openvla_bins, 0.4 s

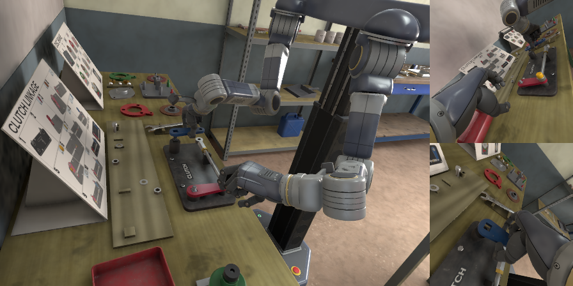R -94 -34 912, -16 83 53, -37 -55 75, 18, tips 17 23 107, 17 68 108, 6 45 62, -10 43 56, -22 42 50. L 44 115 601, -51 56 65, 66 74 -13, 40, tips 15 -19 124, 24 -74 125, 6 -75 125, -10 -40 66, -22 -40 59. Base. Camera 527, 15 -85 -51

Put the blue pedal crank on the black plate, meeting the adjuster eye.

126 132 132 129 123 131 8 128 128 128 128 128 128 128 128 128 128 128 128 128 128 128 128 128 128 128 128 128 106 128 128 128 128 128 128 128 128 128 128 128 128 128 128 128 128 128 128
